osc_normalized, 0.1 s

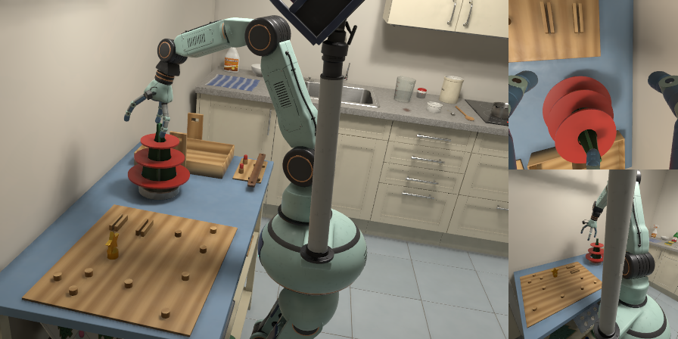R 531 -134 313, 26 12 -96, 82 -55 15, 131, tips 0 -74 147, 63 37 147, -64 37 147. Base. Camera -31 1292 869, 12 -90 -42, -98 -18 10

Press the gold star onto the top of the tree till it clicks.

[-0.008, 0.138, -0.044, 0.023, -0.048, 0.073, -0.74, 0.000, 0.006, 0.001, -0.010, -0.006, 0.001, 0.008, -0.005, 0.002, 0.000, 0.000, 0.000]
